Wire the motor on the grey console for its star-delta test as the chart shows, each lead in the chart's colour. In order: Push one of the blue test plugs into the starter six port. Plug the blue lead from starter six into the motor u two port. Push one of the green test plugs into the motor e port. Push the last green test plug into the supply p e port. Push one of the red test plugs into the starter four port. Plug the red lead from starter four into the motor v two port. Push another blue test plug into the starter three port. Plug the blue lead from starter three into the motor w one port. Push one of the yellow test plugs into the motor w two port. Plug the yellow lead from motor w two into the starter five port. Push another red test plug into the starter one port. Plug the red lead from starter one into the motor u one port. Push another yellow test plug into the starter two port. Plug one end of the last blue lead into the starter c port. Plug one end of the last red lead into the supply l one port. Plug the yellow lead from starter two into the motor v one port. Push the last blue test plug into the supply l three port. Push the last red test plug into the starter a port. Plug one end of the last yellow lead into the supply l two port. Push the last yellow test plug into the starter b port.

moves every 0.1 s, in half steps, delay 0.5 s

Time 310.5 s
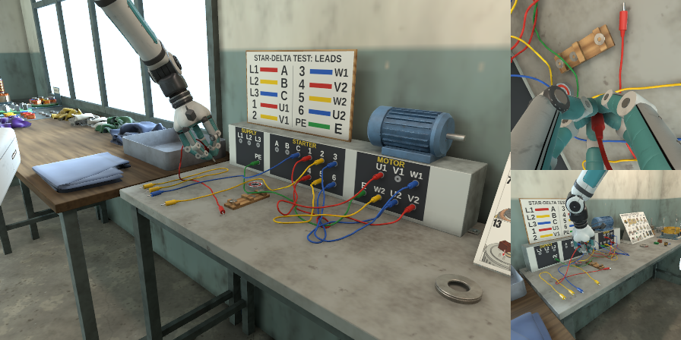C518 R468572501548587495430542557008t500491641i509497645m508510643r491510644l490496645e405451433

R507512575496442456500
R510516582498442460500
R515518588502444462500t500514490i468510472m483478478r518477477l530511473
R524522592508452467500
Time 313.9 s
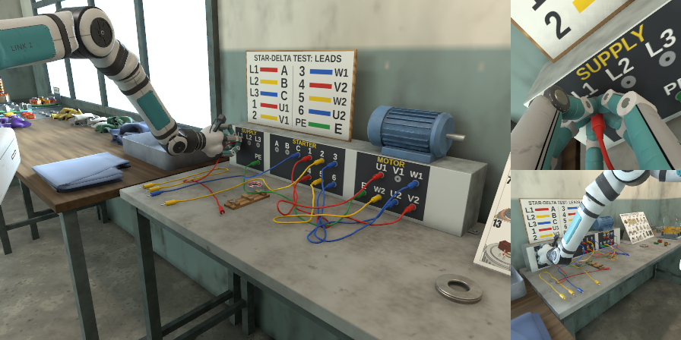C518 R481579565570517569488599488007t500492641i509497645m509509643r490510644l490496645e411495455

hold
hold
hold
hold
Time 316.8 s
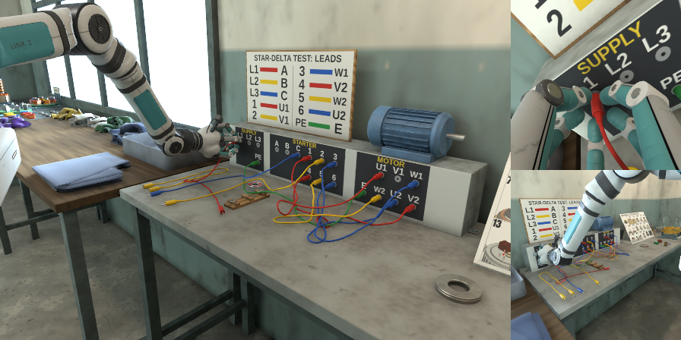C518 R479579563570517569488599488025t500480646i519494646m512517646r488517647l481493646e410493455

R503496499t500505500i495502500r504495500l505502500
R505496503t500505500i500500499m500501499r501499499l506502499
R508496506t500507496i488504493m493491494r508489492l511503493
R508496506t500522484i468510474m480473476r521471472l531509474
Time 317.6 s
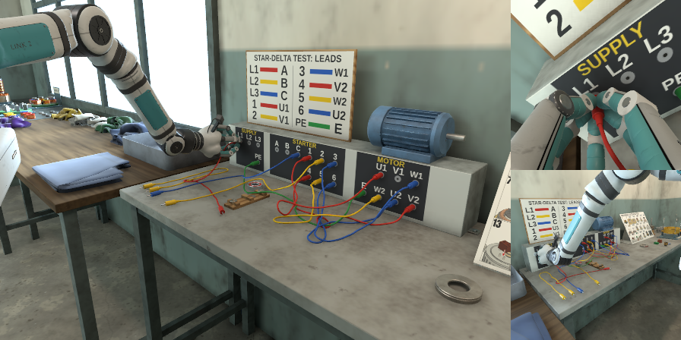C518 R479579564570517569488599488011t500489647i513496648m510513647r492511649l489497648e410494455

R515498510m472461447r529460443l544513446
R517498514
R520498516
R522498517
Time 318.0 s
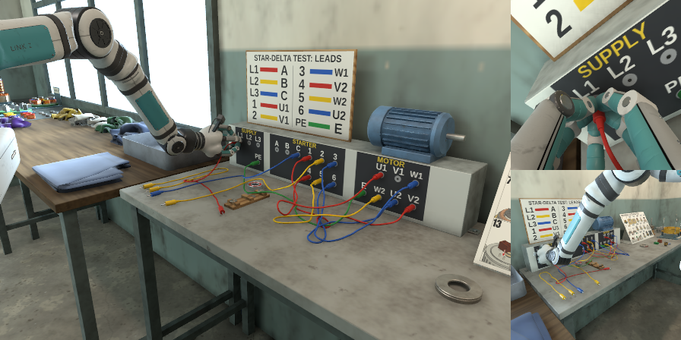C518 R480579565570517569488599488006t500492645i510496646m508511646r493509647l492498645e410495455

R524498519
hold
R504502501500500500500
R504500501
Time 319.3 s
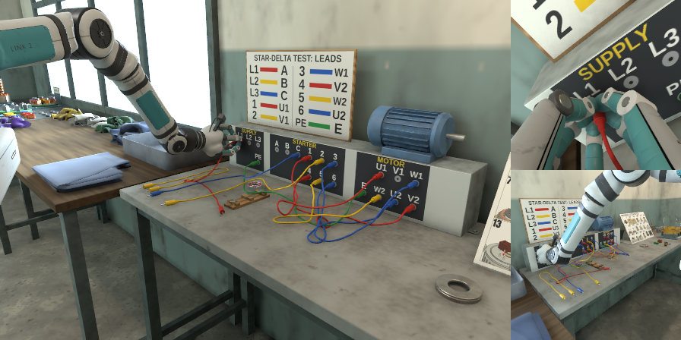C518 R481579565571517569488598487006t500493644i510496645m509511646r492508646l492498645e410495456

R468490466502500501500t500501499m500500499r501499499
R448470445503506509500t500500499i500500499m500501499r500500499l500500499
R438452428507518522500t500495500i504499500m503504500r498504499l495498500
R439450415519538542500t500491501i508498500m505507500r496507499l491497500
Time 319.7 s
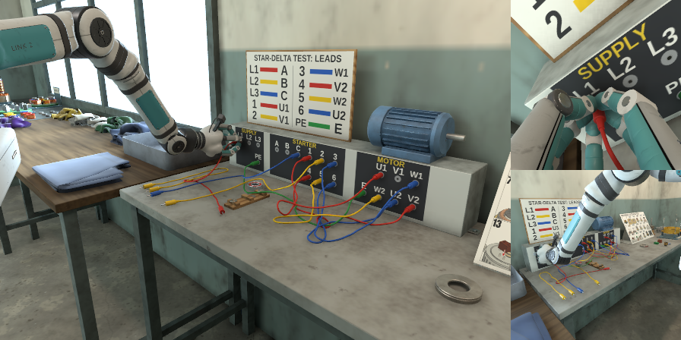C518 R480579565570517569488598488010t500490645i511495647m510512647r490509648l490497646e410495455

R450458407530556559500t500491502m504506501l491497501
R459470411535564565500t500493502i506499501m502503501r498505500
R466480419541568564500m499500501
R472488425542572563500t500498500
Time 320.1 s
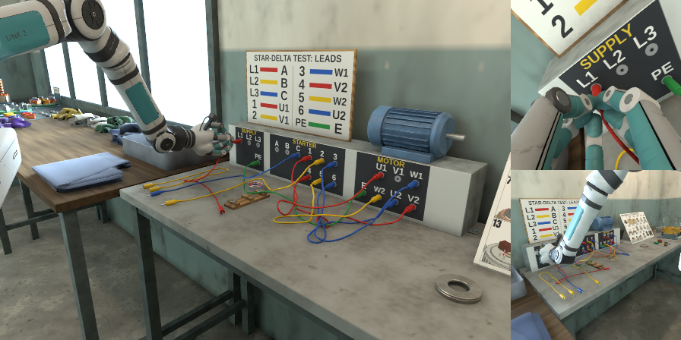C518 R472575556572520567482598490012t500489645i513495646m510513646r490511647l489497646e407486454

R473490430543574561500l499499500
R476492435543574558500
R477494438544576557500
R479498439542578555500
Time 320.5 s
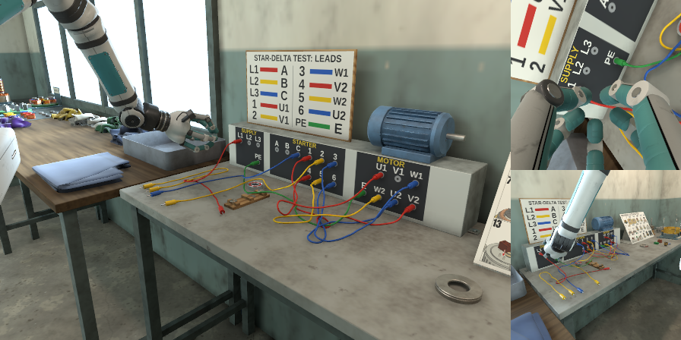C518 R462568537581541542446580527028t500479647i520494646m514519647r487517646l480494646e397466447

R480502438540578554500
R480508438537580552500
R480512438534584553500
R480520438530586552500
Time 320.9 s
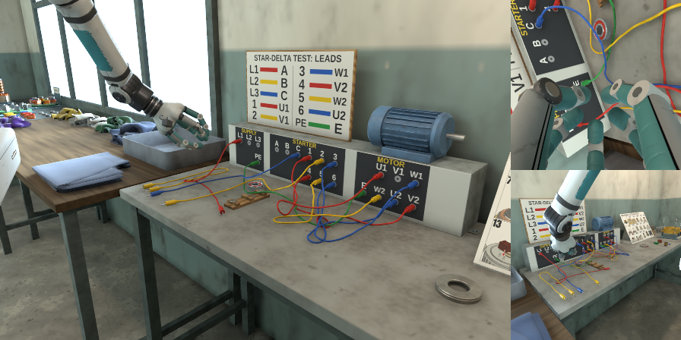C518 R457568521573566517448537577029t500478646i521493647m513518647r487518647l479493646e394455440

R480528438527586550500
R480540438522584546500
R481546439517578543500
R483544447508562534500
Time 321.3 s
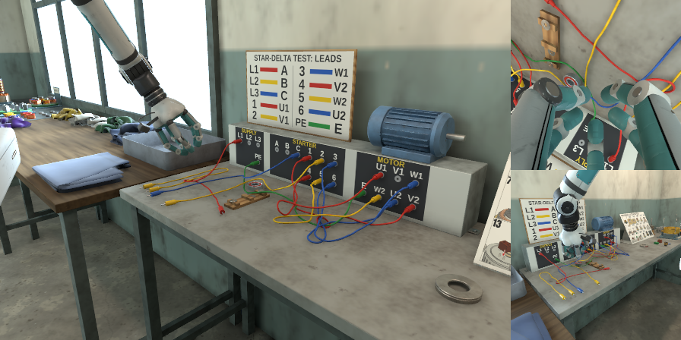C518 R451570508548588503497498600029t500478646i521493647m513518647r486518647l479493646e397448433

R487536459503544524500
R491520477501522513500
hold
R499498497500500500500
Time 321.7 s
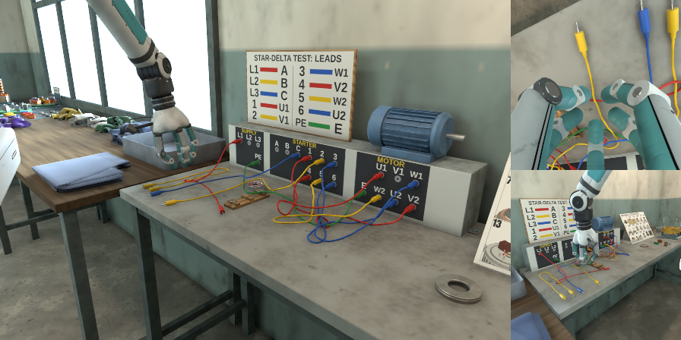C518 R446578494515599501559491580029t500478646i521493647m513518647r486518647l479493646e403446427

hold
R499502497500502500500
R491526492500508500500
R483550489498512499500
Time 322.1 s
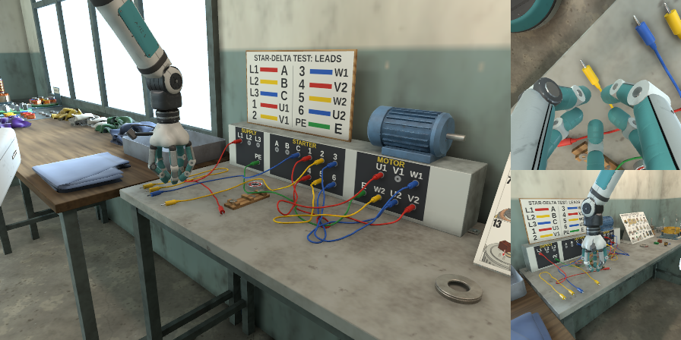C518 R443585487500600501579499561029t500478646i521493647m513518647r486518647l479493646e408447426

R483558489497510501500
R488552492500506500500
R495542494
R498532496
R498516499
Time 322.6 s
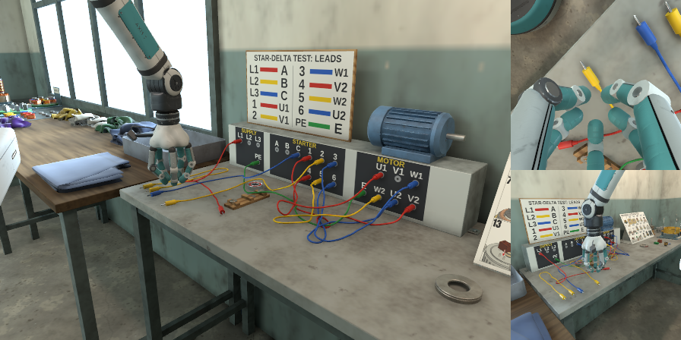C518 R443587487500600501581499558029t500478646i521493647m513518647r486518647l479493646e409448427

hold
R499500497
Rt500499501m501501500
Ri499500500m500499500
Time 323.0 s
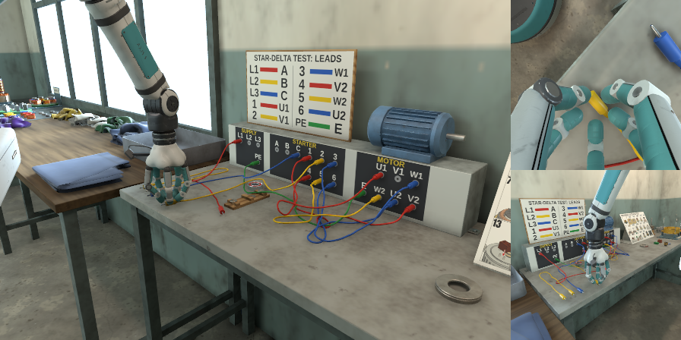C518 R440599485500600500584500554029t500478646i521493647m513518647r486518647l479493646e411454433

R499496497t500503501i496501500m498496500r503497500l503501500
R499488497t500504500i495501500m497496500r503496500l504502500
R499484497t500505500i495501500m497495500r503496500l504502500
R499484497t500500499i495502499m500500499r500500499l505502500
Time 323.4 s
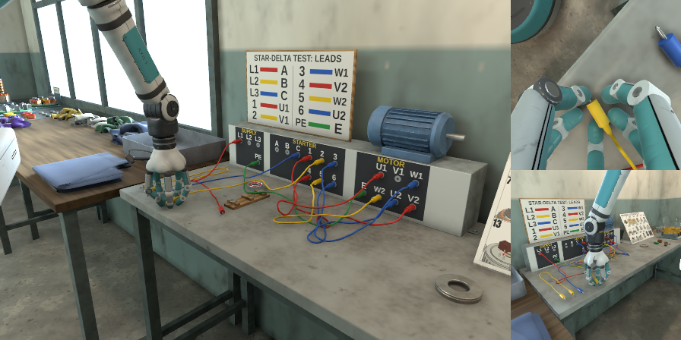C518 R440601486500600500584500554028t500478646i521494647m512518647r486518647l479493646e411455434

R499488497i495502500r500501499l505501500
Rt500498500i495502500m500501499l505501500
Ri495501500l505501500
Ri494502499l505502500
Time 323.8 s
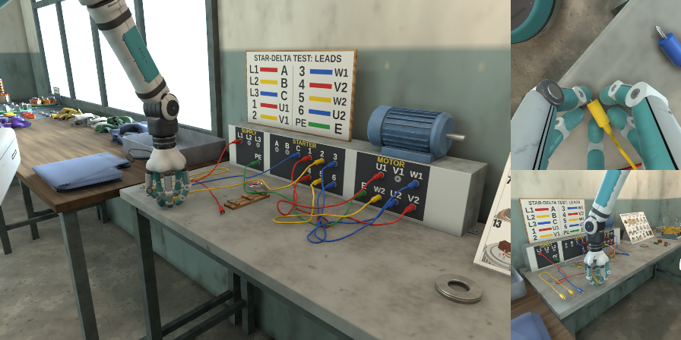C518 R440600485500600500584500554025t500480647i519494647m512516647r488517647l480494647e411455433

Rt500502499i496501498m497497499r502498499l504501498
Ri496501497l503501497
hold
Rr502498499
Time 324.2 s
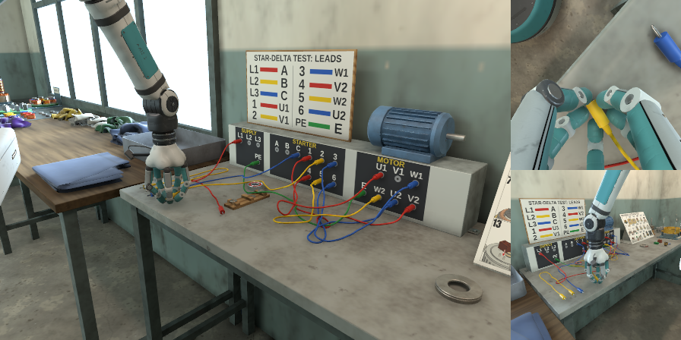C518 R440598485500600500584500554025t500480646i513496647m512516647r487516646l486495647e411453432

hold
R500496500t500503498i493502496m497496497r504496497l507502496
R508496503t500508496i487504492m493491493r508490493l513504492
R514496507t500512494i481506487m489486489r511485490l519506488
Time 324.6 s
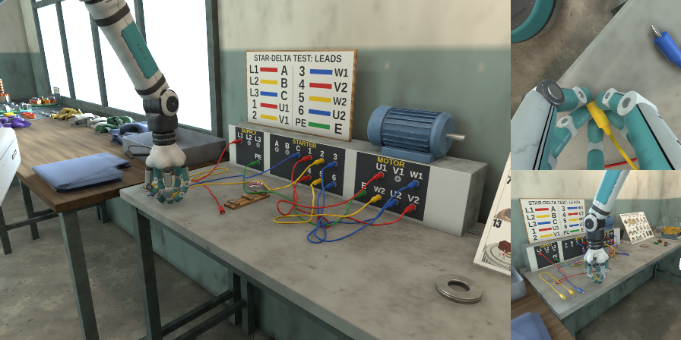C518 R440598485500600500584500554023t500480646i512497647m511515647r488516646l487496647e411453432

R514496507r511487491l519505488
R511496505i481504487r510490492
Ri481504488m490490492
Ri482504488l519503488
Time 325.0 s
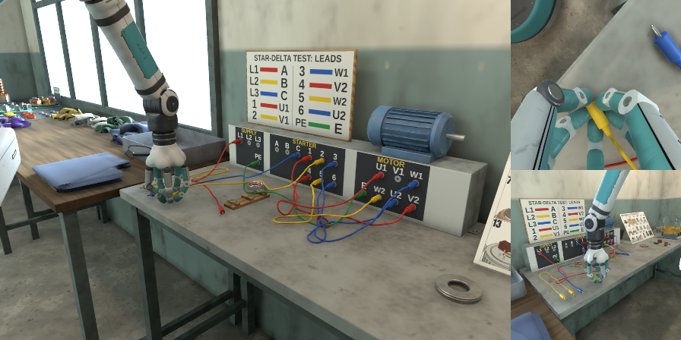C518 R440598486500600500584500554021t500481645i512497647m511514646r488515646l486496646e411453432

Rr511491492
hold
Rt500513492i474506481m486485487r515485487l526504482
Rt500519488i467508473m481478480r519479480l533506474
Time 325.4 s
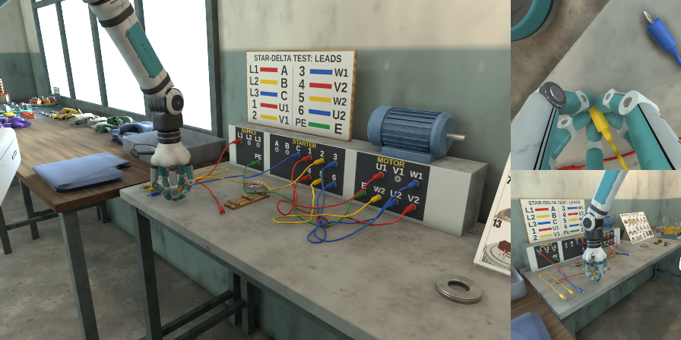C518 R443598488500600500584500554014t500485644i511498645m510511644r489512644l488498645e412454433

Rt500519487i467508472m481478479l533506473
Rt500511492i468510471r518480480l532510472
R501490498i470510472m482482480r520479478l528514475
R503472499t500512491i471509474m482483482r519480480
R503458502i470509474
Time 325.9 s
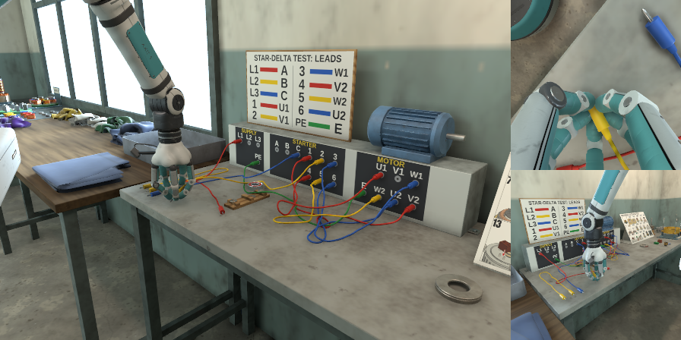C518 R443598488500600500584500554014t500485644i510498645m510511644r490512644l488497645e412454433

R504452501
R504460501
R503478499
Rl529514474
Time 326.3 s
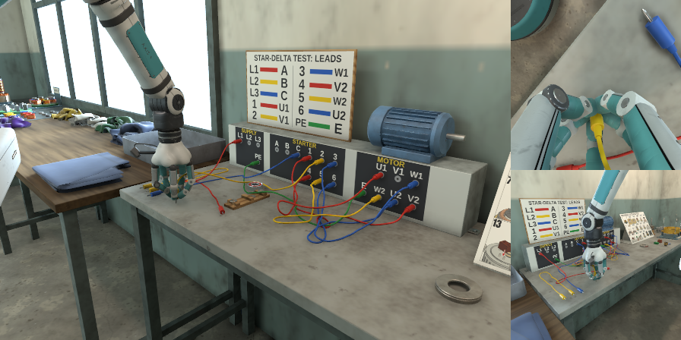C518 R443597488500600500584500554007t500491640i508497645m508508643r490511644l491494644e412454432

Ri470508473
hold
hold
Rm483482482
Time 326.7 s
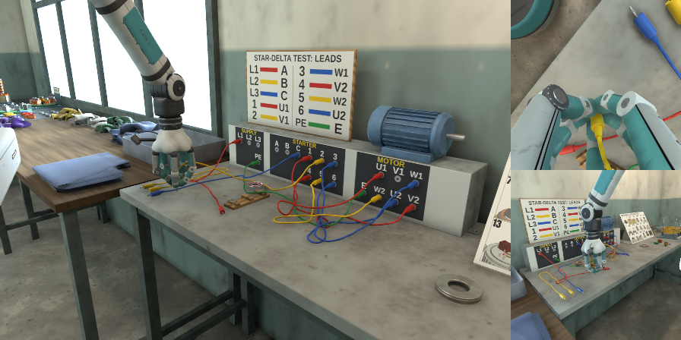C518 R444588488500600500584500554008t500491640i508497645m508509643r490511644l491495644e410450429

R498498496l528515474
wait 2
R505474503503504499500i469508473
R510444510507506500500
R517412514514512500500
R523394516522520500500m483483483
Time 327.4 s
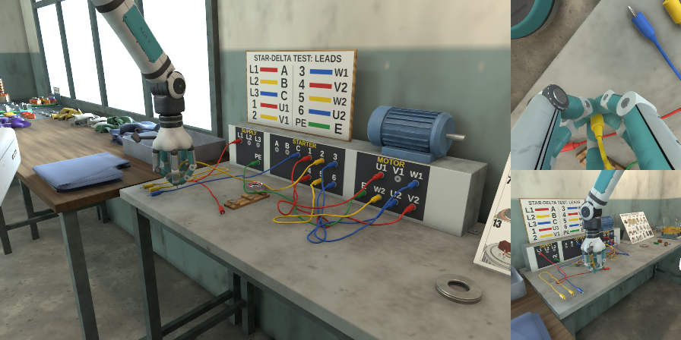C518 R445588488500600500584500554008t500491640i508497645m508509643r491511644l491495644e410450428

R529384518527526504500r518479480l528516474
R535382519530530506500
R542384519530534509500i469507473
R549388517533536513500
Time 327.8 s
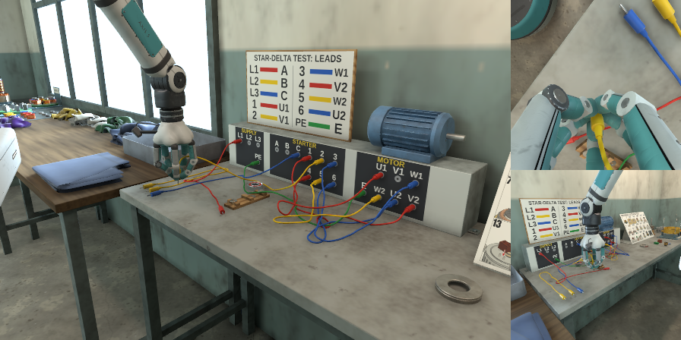C518 R446582490500600503585499552008t500491640i508497645m508509643r491511644l491495644e409447426

R556390517534536514500
R561392517536536515500
R562394516536536518500
R563394514538536519500i469507472r518479479l528517473
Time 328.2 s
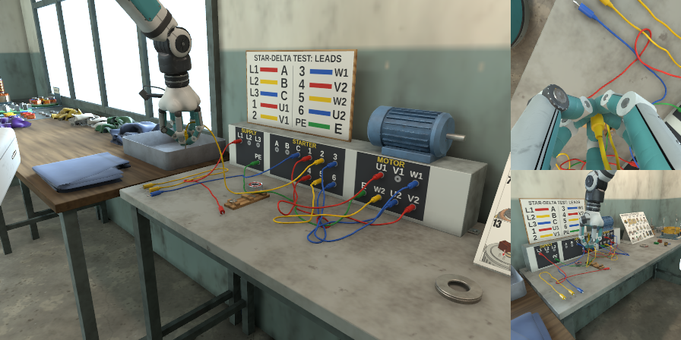C518 R452558495500598522594492534008t500492640i508497645m508509643r490511644l490495644e405437413

R569398509540536520500
R579408498539538522500
R592432478538540526500
R600456460538542529500m483484483
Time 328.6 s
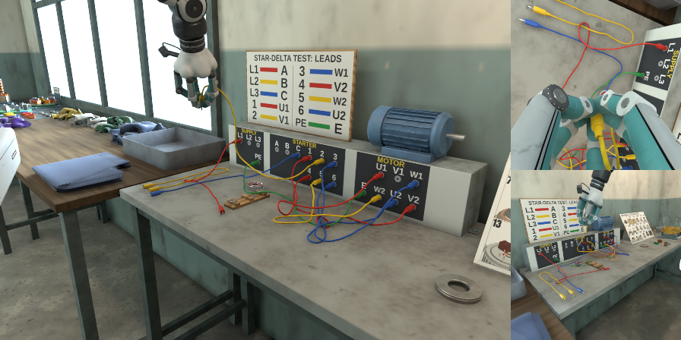C518 R464533500500589546600497506008t500492640i508497645m508509643r490511644l490495644e404432403

R604484443536544532500
R602504432534544535500
R600516428534544535500
R599522427535544534500m483484484r518478479l528517473
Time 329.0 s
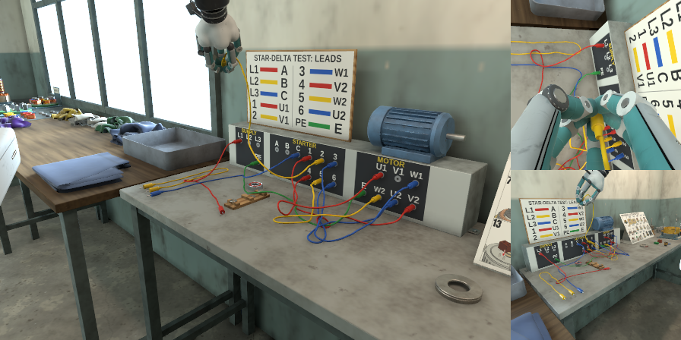C518 R480511503503573569597515479008t500492640i508497645m508509643r490511644l490495644e405431397

R596532427533544533500
R593542431533542533500i468506472
R586558435533542530500
R578572439531540529500l528518473
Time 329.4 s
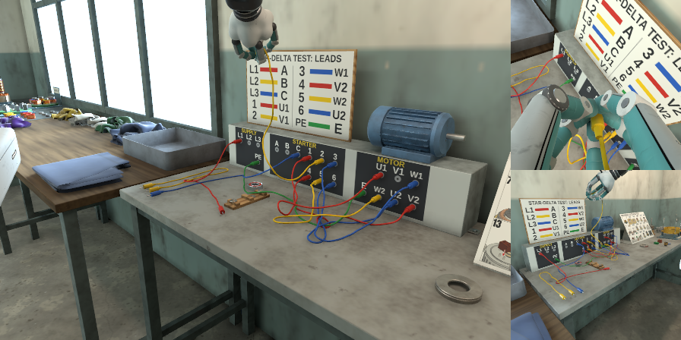C518 R503506492513554583578546458008t500492640i508497645m508509643r490511644l490495644e413433394

R570582444528538529500
R565590448528536529500
R560594451526534525500
R562594452524534521500
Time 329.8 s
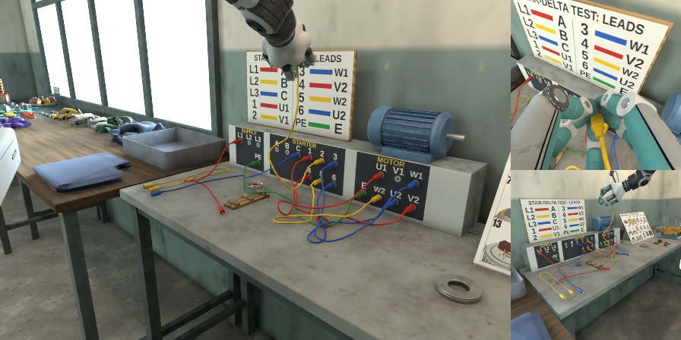C518 R525513477529537588547575453008t500492640i508497645m508509643r490511644l490496644e424439391

R563596458521532519500
R564598466519530515500
R567598480518526510500
R567598495517520504500
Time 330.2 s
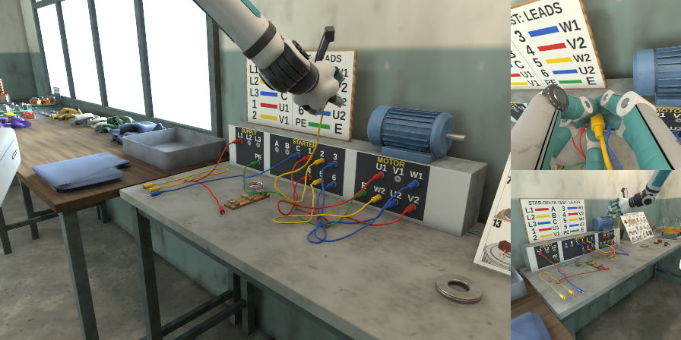C518 R542530465547526584515592463008t500492640i508497645m508509643r490511644l490496644e438449391

R566594509514516500500
R562586519512512496500
R549566521i468506471m483485485l528518472
R534546518
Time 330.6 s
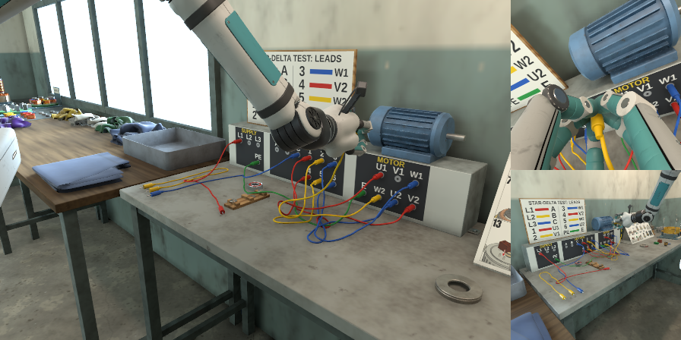C518 R558552455563521575494597478008t500492640i508497645m508509643r490511644l490496644e451464392

R517520511t500512492i470510474m482478478r518477478l530511475
hold
hold
hold
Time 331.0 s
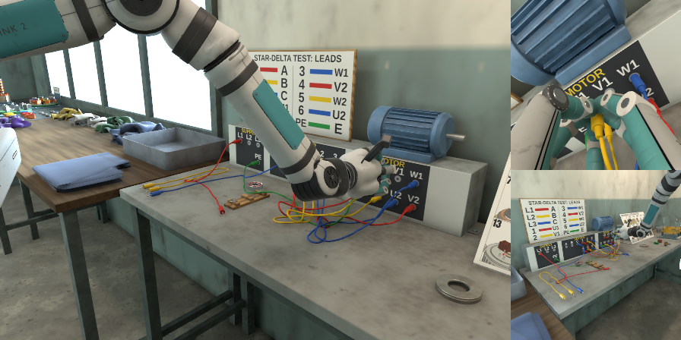C518 R573573456571514569490599490008t500492640i508497645m508509643r490511644l490496644e461489395

hold
Rt500513491
R500496500
R501496503
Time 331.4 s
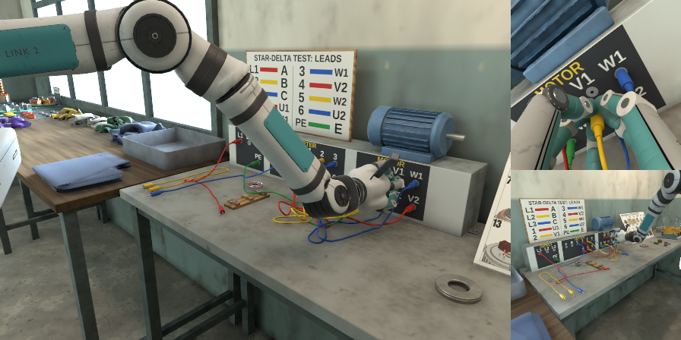C518 R578579458572513568491599491008t500491640i508497645m508508643r490511644l491495645e463499397

hold
hold
hold
R500498500
R503498502
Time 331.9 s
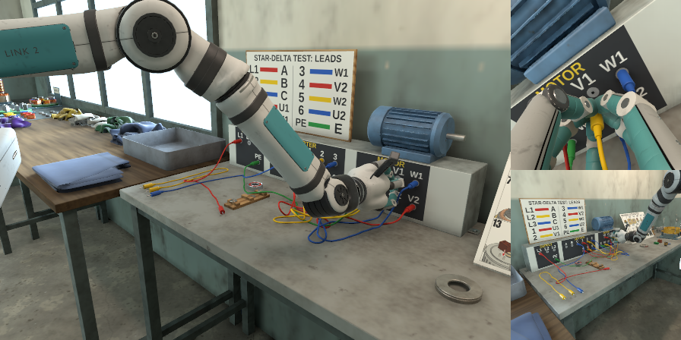C518 R578579458572513568491599491008t500492640i508497645m508508643r490511644l491495645e463499397

R505496506
R507496507
R507496507
R505496506
R505498506
R507498505
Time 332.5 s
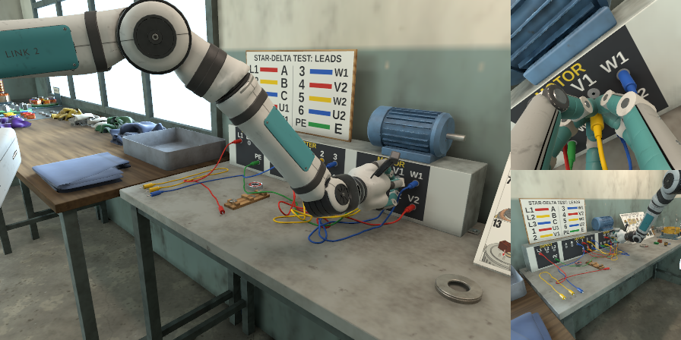C518 R578579459572513568491599491008t500492640i508497645m508508643r490511644l491495645e463499397

R507498507
R509500508
R508500510
R509500511l530513474
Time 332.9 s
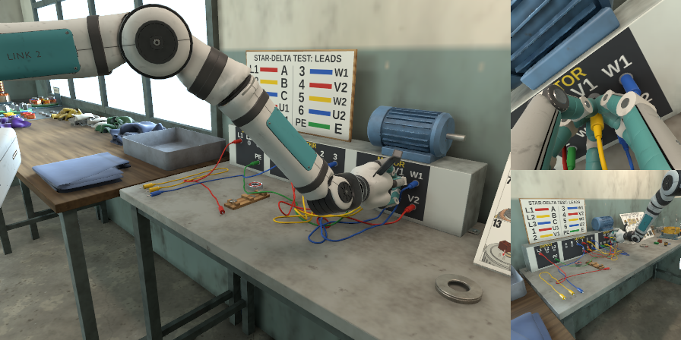C518 R580579461572513568491599491008t500492640i508497645m508508643r490511644l491495645e463501398

R509498511
R511498512
R498500499
hold
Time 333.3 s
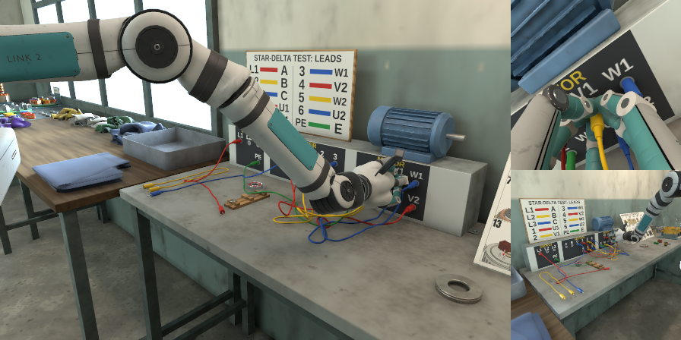C518 R582579462572513568491599491007t500492640i508497645m508508643r490511644l491495645e463503398

hold
hold
hold
hold
